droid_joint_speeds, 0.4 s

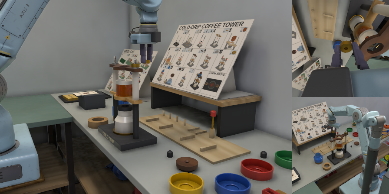R joints 19 27 25 87 -35 81 51, 586 -20 1081, 1 0 -100, -91 -41 0, 27. Torso joints 501. Camera 115 -840 1146, 48 85 -21, 87 -49 0

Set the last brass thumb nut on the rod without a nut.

[-0.06, -0.37, 0.21, 0.36, 0.09, 0.02, -0.39, 0.76, 0.000]
